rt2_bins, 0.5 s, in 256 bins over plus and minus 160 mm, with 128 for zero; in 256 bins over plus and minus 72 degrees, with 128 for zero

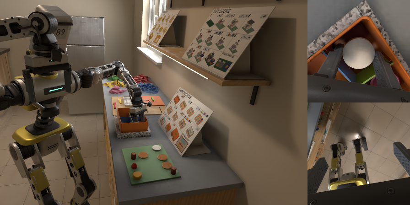R 421 -198 453, 0 0 -100, 0 -100 0, 110. L 318 418 63, 21 0 -98, 0 -100 0, 50. Base. Camera 1041 -544 697, -51 78 -37, 82 57 7

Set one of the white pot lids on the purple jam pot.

0 128 128 128 128 128 128 0 128 128 132 128 129 128 104 128 128 128
